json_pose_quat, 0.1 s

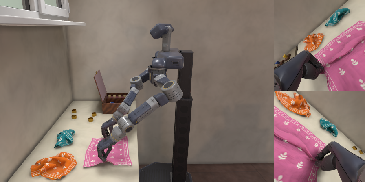R 405 332 819, 0 0 -100, 99 15 0, 0, tips 15 37 125, 22 49 125, 8 51 126, -13 47 122, -28 49 109. L 347 597 850, 2 0 -100, -99 -14 -2, 0, tips 13 -46 122, 22 -48 125, 3 -46 125, -12 -47 122, -28 -49 109. Base. Camera 42 1574 1542, 12 -95 -29, -99 -13 0
{"right": {"position": [0.405, 0.332, 0.819], "rotation": [0.002, -0.653, -0.758, 0.001], "gripper": 0.000, "thumb": [0.015, 0.037, 0.125], "index": [0.022, 0.049, 0.125], "middle": [0.008, 0.051, 0.126], "ring": [-0.013, 0.047, 0.122], "little": [-0.028, 0.049, 0.109]}, "left": {"position": [0.347, 0.597, 0.850], "rotation": [0.007, -0.756, 0.654, -0.007], "gripper": 0.000, "thumb": [0.013, -0.046, 0.122], "index": [0.022, -0.048, 0.125], "middle": [0.003, -0.046, 0.125], "ring": [-0.012, -0.047, 0.122], "little": [-0.028, -0.049, 0.109]}, "base": [0.000, 0.000, 0.000]}

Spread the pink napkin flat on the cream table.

{"right": {"position": [0.405, 0.331, 0.842], "rotation": [0.002, -0.653, -0.758, 0.000], "thumb": [0.020, 0.081, 0.101], "index": [0.018, 0.026, 0.113], "middle": [0.005, 0.037, 0.119], "ring": [-0.013, 0.048, 0.122], "little": [-0.028, 0.050, 0.109]}, "left": {"position": [0.347, 0.597, 0.871], "thumb": [0.020, -0.078, 0.102], "index": [0.019, -0.028, 0.114], "middle": [0.006, -0.036, 0.119]}}
